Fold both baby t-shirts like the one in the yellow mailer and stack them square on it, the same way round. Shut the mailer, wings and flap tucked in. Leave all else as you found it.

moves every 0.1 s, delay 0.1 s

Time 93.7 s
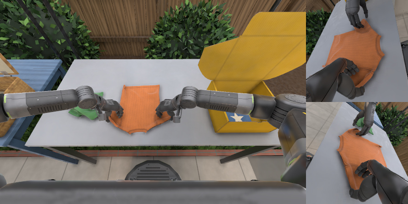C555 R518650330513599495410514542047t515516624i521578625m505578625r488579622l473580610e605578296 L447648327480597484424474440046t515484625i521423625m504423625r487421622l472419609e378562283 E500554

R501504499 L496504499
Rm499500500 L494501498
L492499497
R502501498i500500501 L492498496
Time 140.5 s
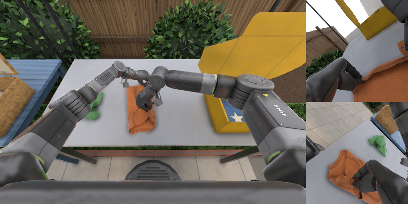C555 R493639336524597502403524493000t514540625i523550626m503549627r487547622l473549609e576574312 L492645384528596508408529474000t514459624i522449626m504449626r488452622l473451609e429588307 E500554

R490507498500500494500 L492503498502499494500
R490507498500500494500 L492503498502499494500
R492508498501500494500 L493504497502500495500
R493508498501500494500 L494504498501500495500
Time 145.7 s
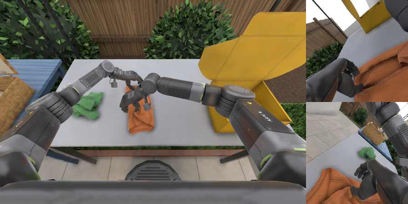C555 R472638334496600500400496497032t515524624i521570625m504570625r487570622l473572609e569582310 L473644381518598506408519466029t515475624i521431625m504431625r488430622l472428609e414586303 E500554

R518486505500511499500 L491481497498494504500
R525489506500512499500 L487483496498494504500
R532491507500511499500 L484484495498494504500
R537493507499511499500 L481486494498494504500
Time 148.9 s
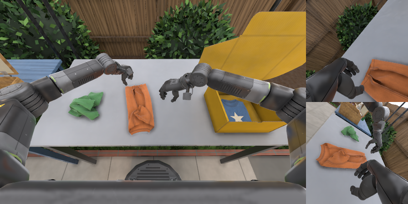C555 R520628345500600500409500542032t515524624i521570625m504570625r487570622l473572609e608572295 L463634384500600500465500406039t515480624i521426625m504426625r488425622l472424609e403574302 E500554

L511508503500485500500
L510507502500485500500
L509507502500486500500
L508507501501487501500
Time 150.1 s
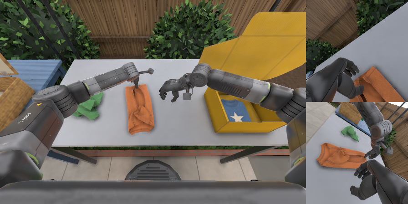C555 R520628345500600500409500542032t515524624i521570625m504570625r487570622l473572609e608572295 L473644387500600500517500402039t515480624i521426625m504426625r488425622l472424609e420582308 E500554

hold
hold
hold
L499499499
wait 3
L499503499
L499506498
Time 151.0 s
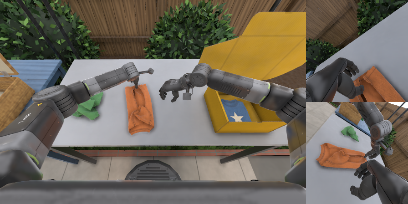C555 R520628345500600500409500542032t515524624i521570625m504570625r487570622l473572609e608572295 L473644387500600500518500402039t515480624i521426625m504426625r488425622l472424609e420582308 E500554

L500509497
L500509497
L500510498
L500510498
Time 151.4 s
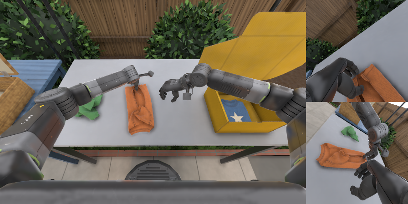C555 R520628345500600500409500542032t515524624i521570625m504570625r487570622l473572609e608572295 L473649386500600500518500402039t515480624i521426625m504426625r488425622l472424609e421584307 E500554

L500509497
L499507497
L499504498
L499501499
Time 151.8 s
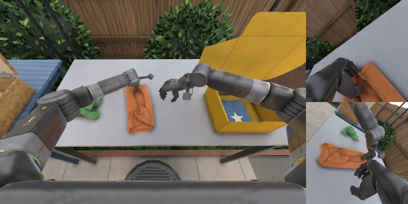C555 R520628345500600500409500542032t515524624i521570625m504570625r487570622l473572609e608572295 L473652386500600501517501402039t515480624i521426625m504426625r488425622l472424609e422586306 E500554

hold
L499501499500500500500
hold
Lt500497500i500503500m500502500r500504500l500503500
L499501498t500494500i500505500m500505500r500506500l500505500
hold
L499501497i500505500m500505500r500506500l500505500
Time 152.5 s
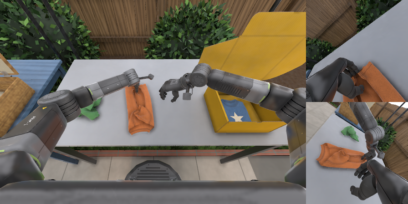C555 R520628346500600500409500542032t515524624i521570625m504570625r487570622l473572609e608572296 L473652386500600501517501402035t515478624i521428625m504428625r488428622l472426609e422586306 E500554

L500501496t500496500i500505500m500504500r500506500l500505500
Lt500496500i500505500m500504500r500506500l500505500
L500501497i500505500m500504500r500506500l500505500
L499501497t500496500i500505500m500504500r500506500l501506500
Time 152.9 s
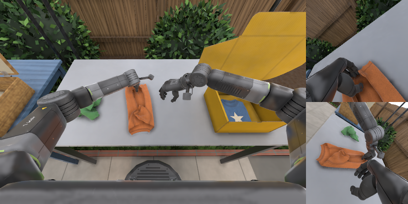C555 R520628346500600500409500542032t515524624i521570625m504570625r487570622l473572609e608572296 L473652385500600501517501402024t515473624i521434625m504434625r488436622l472432609e421586306 E500554

L499501497t500496500i500505500m500504500r500506499l501506500
L499501497t500496500i500505500m500504500r500506499l500506500
L499501496t500495500i500505500m500504501r500506500l500505500
Lt500495500i500505500m500504501l500505500
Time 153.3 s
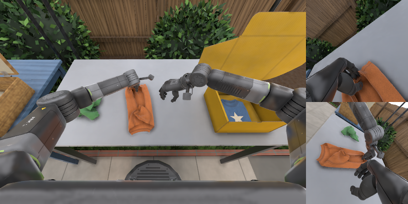C555 R520628346500600500409500542032t515524624i521570625m504570625r487570622l473572609e608572296 L473652385500600501517501402015t515470624i521440625m504439625r488443621l473439609e421586306 E500554

L500501497t500495500i500505500m500504500r500505500l500506500
L500501497t500495500i500506500m500505500r500506500l500505500
L500501496t500494500i500506500m500505500r500506500l500506500
Lt500494500i500506499m500505500l500505500
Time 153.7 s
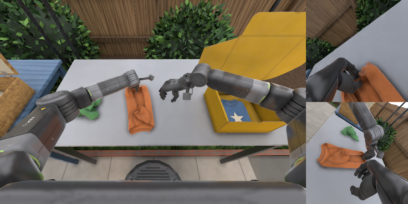C555 R520628346500600500409500542032t515524624i521570625m504570625r487570622l473572609e608572296 L473652384500600501517501402006t515465625i521445626m504443625r487449622l472446609e421586306 E500554

L499502496t500493499i500507498m500506499
L499502497t500495499m500506499
Lt500496499i500503499m500506499
Lt500494498m500502499
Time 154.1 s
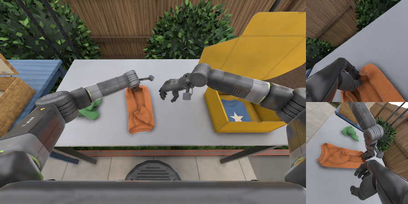C555 R520628346500600500409500542032t515524624i521570625m504570625r487570622l473572609e608572296 L473652383500600501517501402001t515464626i521448626m504447626r488453622l472451609e420586305 E500554

Lt501481494i499509497m500504498
L499501498t503470488i498516494m501507496
L499496497t504463482i498520491m501510495
L499490496t504463482i499521491
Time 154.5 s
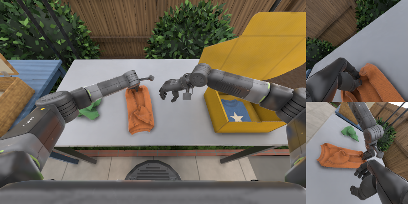C555 R520628346500600500409500542032t515524624i521570625m504570625r487570622l473572609e608572296 L473652383500600501517501402000t514463625i518448626m504448626r488453622l472451609e420586305 E500554

L500484496e494492502
L500481495e493490503
L500479493501500500500t504463482
L500479492
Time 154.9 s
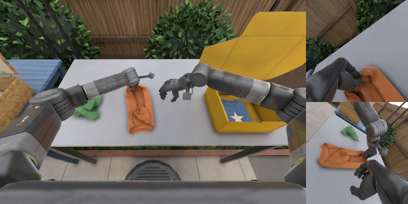C555 R520628345500600500409500542032t515524624i521570625m504570625r487570622l473572609e608572295 L473646381500600501517501402000t516462625i521449626m504448626r488453622l472451609e418584306 E500554

L501479491502500500500
L502479490503500501500
L501481489503500501500
L501483489503500500500
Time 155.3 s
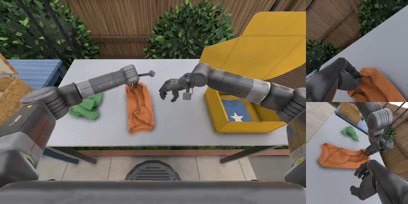C555 R520628345500600500409500542032t515524624i521570625m504570625r487570622l473572609e608572295 L474637378499600505518505402000t516462625i521448626m504448626r488453622l472451609e414581305 E500554

L501486489503500500500
L501488490502500501500
L501492493
hold
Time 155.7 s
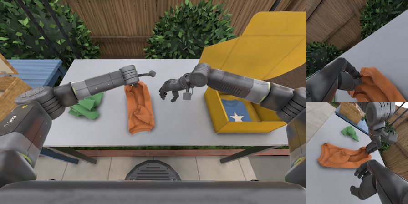C555 R520628345500600500409500542032t515524624i521570625m504570625r487570622l473572609e608572295 L474632374498600508517509402000t516462625i521448626m504448626r488453622l472451609e411580305 E500554

hold
hold
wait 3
L500494494502500500500
L501489489503500500500
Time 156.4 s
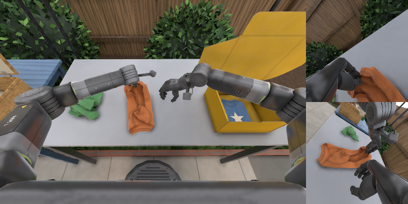C555 R520628345500600500409500542032t515524624i521570625m504570625r487570622l473572609e608572295 L474632374498600508518508402000t516462625i521448626m504448626r488453622l472451609e411580305 E500554

L501487486503500500500e493495499
L501487485503500501500
L502488485503500501500
L502489484503500500500
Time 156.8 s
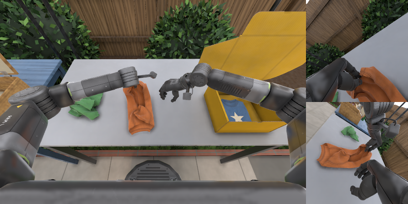C555 R520628345500600500409500542032t515524624i521570625m504570625r487570622l473572609e608572295 L475627369498599513517513402000t516462625i521448626m504448626r488453622l472451609e408579304 E500554

L502491482503500500500
L502492480504500501500
L503494478504500501500
L503496476505500501500
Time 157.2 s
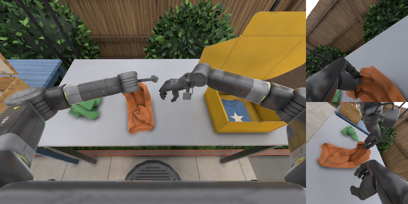C555 R520628345500600500409500542032t515524624i521570625m504570625r487570622l473572609e608572295 L476623362497598518517518403000t516462625i521448626m504448626r488453622l472451609e406579302 E500554

L504497474505500501500e498503497
L504498473505500501500
L504498474506500501500
L504502474506500501500
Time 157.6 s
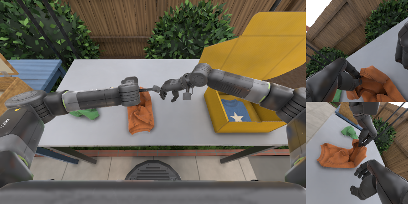C555 R520628346500600500409500542032t515524624i521570625m504570625r487570622l473572609e608572296 L477622352496597525517525405000t516462625i521448626m504448626r488453622l472451609e405581301 E500554

L504506474506500501500
L504509475506500501500
L503512476506500501500e505511496
L503514478506500502500
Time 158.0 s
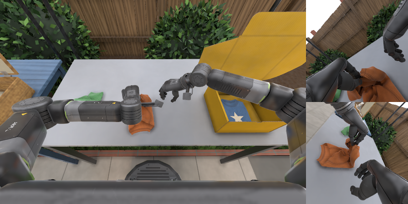C555 R520628346500600500409500542032t515524624i521570625m504570625r487570622l473572609e608572296 L479624342494594534517534408000t516462625i521448626m504448626r488453622l472451609e407586299 E500554

L503514480505500502500
L503513482505500501500
L503512484505500501500m500511494
L502513485504500501500
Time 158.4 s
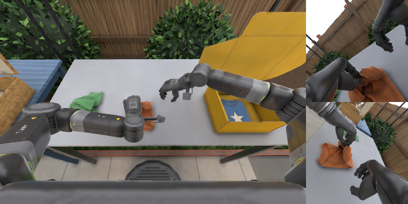C555 R520628346500600500409500542032t515524624i521570625m504570625r487570622l473572609e608572296 L480630334493591541516542411000t516462625i521448626m504448626r488453622l472451609e409592297 E500554

L502513487504500501500
L501513487504500500500
L501513488503500500500t504464482m503509495e505507497
L501512490503500501500
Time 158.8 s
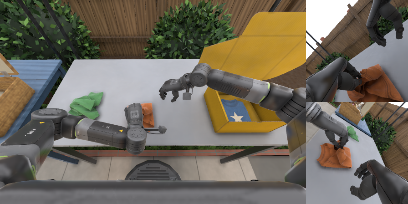C555 R520628346500600500409500542032t515524624i521570625m504570625r487570622l473572609e608572296 L481636329492588547516548413000t515461625i521448626m502450625r488453622l472451609e411597294 E500554

L501507494
L500502497501500500500
hold
hold
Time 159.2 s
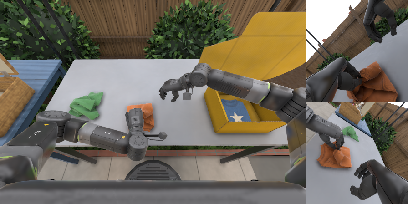C555 R520628346500600500409500542032t515524624i521570625m504570625r487570622l473572609e608572296 L482639326491587549515550415000t515461625i522448626m504449626r488453622l472451609e413598294 E500554

hold
hold
L500503497501500500500
L500506494502500500500
L501509492502500500500
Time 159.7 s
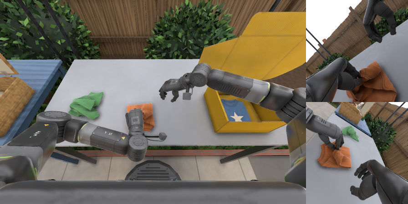C555 R520628346500600500409500542032t515524624i521570625m504570625r487570622l473572609e608572296 L482640326491586550515551415000t515461625i522448626m504449626r488453622l472451609e413599294 E500554

L501509491503500501500e502511491
L501509491503500501500e501513488
L500508492e500511489
L500504496501500500500e500506494
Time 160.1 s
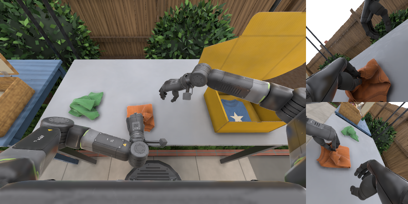C555 R520628346500600500409500542032t515524624i521570625m504570625r487570622l473572609e608572296 L482644322490584553515554417000t515461625i522448626m504449626r488453622l472451609e414603290 E500554

hold
hold
L500499499
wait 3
L500499498498500499500t504467485i498519492m501508496r500499500l500499500
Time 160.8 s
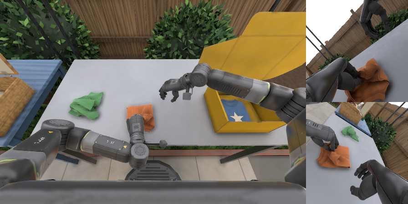C555 R520628346500600500409500542032t515524624i521570625m504570625r487570622l473572609e608572296 L482645322490584553515554417000t515461625i522448626m504449625r488453622l472451609e414605289 E500554

L500499496496500499500t502484493i499505497m500497498r499490501l499493501e496504494
L500499495495500499500t500507499i500488500m500486500r499480500l499482501e495506491
L500498495495500499500t500517499i501483500m500483500r499479500l500480500e496505492
L500498495495500499500t500520500i500481499m501486500r501485500
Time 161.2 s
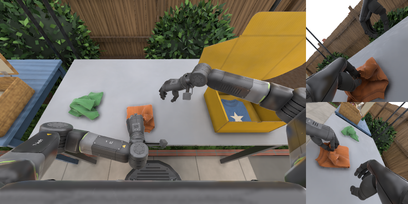C555 R520628346500600500409500542032t515524624i521570625m504570625r487570622l473572609e608572296 L482645320491587548515549414004t515461624i521444627m504441625r487440622l471440611e413606286 E500554

L500499495495500499500t500514500i500487498m500490500r501492499
L500499496495500499500t500505500i500495499m500496500l501495499
L500499496495500499500t500499500
L500499495495500499500t500499500i500501500
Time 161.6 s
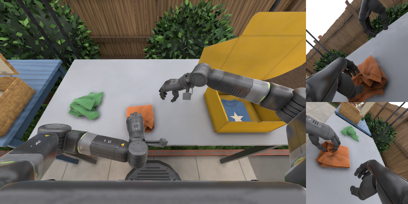C555 R520628346500600500409500542032t515524624i521570625m504570625r487570622l473572609e608572296 L483645319493590542516543411035t515478624i521428625m504429625r488428621l472428609e412606285 E500554

L500499495495500499500
L501499493496501500500i500501500
L502501491496502500500
L503502489496502499500
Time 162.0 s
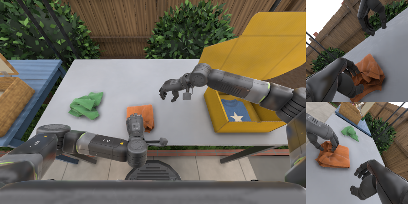C555 R520628346500600500409500542032t515524624i521570625m504570625r487570622l473572609e608572296 L483645316493593536516537408033t515477624i521429625m504429625r487428621l472426609e411606285 E500554

L502501490497502499500
L501500490497502499500
L500500491496502500500
L499500492495502500500
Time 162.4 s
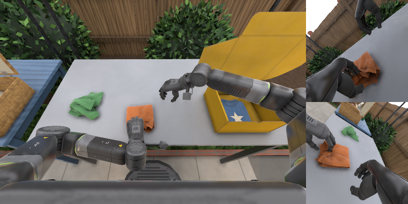C555 R520628346500600500409500542032t515524624i521570625m504570625r487570622l473572609e608572296 L484646312496595531513531406033t515477624i521429625m504429625r487428621l472426609e411607284 E500554

L499499493495502499500
L498498495496504499500
L498497496496506500500e491491504
L496493498496508500500
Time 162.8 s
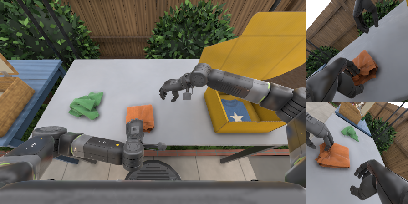C555 R520628346500600500409500542032t515524624i521570625m504570625r487570622l473572609e608572296 L484646309498597525509525404033t515477624i521429625m504429625r487428621l472426609e409607283 E500554

L494489499495509500500
L491485500495511500500
L489482501496512500500
L487483501496512500500
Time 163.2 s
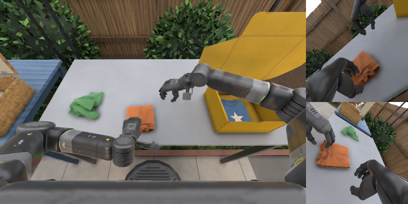C555 R520628346500600500409500542032t515524624i521570625m504570625r487570622l473572609e608572296 L481641309500598518494518402033t515477624i521429625m504429625r488428621l472426609e402600285 E500554

L486486502496512500500
L484489503496513501500
L483491504496514501500
L480493506497514501500e469465488
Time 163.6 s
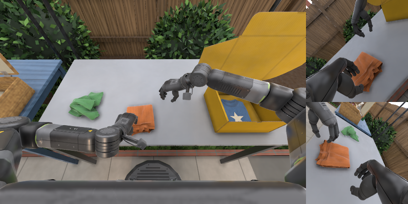C555 R520628346500600500409500542032t515524624i521570625m504570625r487570622l473572609e608572296 L475636309502599512476512404033t515477624i521429625m504429625r488428621l472426609e390589283 E500554

L478494507497514501500
L477494508497514501500
L476494509497513501500
L475495510498512501500
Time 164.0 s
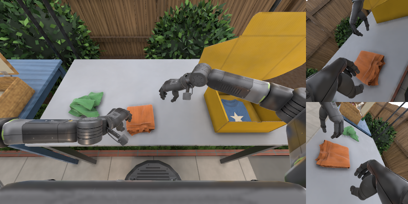C555 R520628346500600500409500542032t515524624i521570625m504570625r487570622l473572609e608572296 L466634313502600507457508410033t515477624i521429625m504429625r488428621l472426609e378575277 E500554

L475496510498511501500
L475496510498511501500
L475497511498510501500
L475498511498510501500
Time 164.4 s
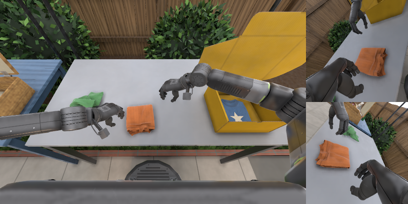C555 R520628346500600500409500542032t515524624i521570625m504570625r487570622l473572609e608572296 L455632317502600504442504419033t515477624i521429625m504429625r488428621l472426609e370564268 E500554

L476498510498510501500
L476498510498509501500
L477498511498508501500
L486499507499505501500
